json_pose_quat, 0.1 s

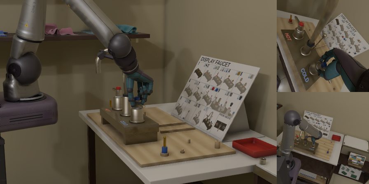R 400 -176 150, -1 0 -100, 94 34 0, 25, tips 15 26 124, 24 67 125, 6 66 125, -10 40 66, -22 39 60. Base. Camera -380 -1370 479, 54 82 -20, 84 -55 0
{"arm": {"position": [0.400, -0.176, 0.150], "rotation": [0.003, -0.575, -0.818, 0.001], "gripper": 0.025, "thumb": [0.015, 0.026, 0.124], "index": [0.024, 0.067, 0.125], "middle": [0.006, 0.066, 0.125], "ring": [-0.010, 0.040, 0.066], "little": [-0.022, 0.039, 0.060]}, "base": [0.000, 0.000, 0.000]}

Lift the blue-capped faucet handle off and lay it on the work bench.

{"arm": {"position": [0.400, -0.176, 0.148], "rotation": [0.002, -0.574, -0.819, 0.001], "gripper": 0.018, "thumb": [0.015, 0.029, 0.124], "index": [0.024, 0.063, 0.125], "middle": [0.006, 0.061, 0.125], "little": [-0.021, 0.039, 0.060]}}
